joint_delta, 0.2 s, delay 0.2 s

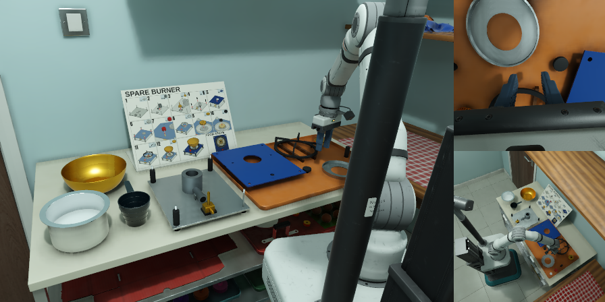R joints 15 30 102 0 49 -43, 572 -138 95, -1 1 -100, -47 88 1, 36. Torso joints 435. Base. Camera -451 436 585, 89 -18 -42, -19 -98 3

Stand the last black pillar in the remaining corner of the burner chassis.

R575601331496566428500 B500500500
